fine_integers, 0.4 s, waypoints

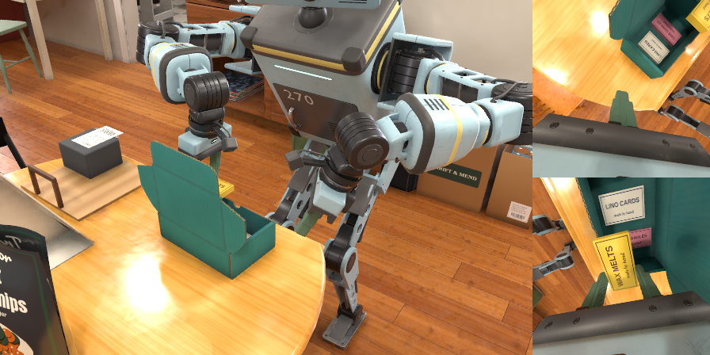R 538 -12 127, 0 -12 -99, 100 -1 0, 49. L 570 267 138, 17 -38 -91, -89 -45 2, 0. Base. Camera 1184 651 690, -68 -52 -52, -61 80 0
53816,-1225,12680,21751,21466,-1340,4889,56965,26667,13823,24323,-14899,5138,0,0,0,0

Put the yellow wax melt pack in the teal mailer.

55519,3511,10955,22078,21041,-1344,3890,56965,26679,13781,24318,-14893,5141,15,12,-1,-2
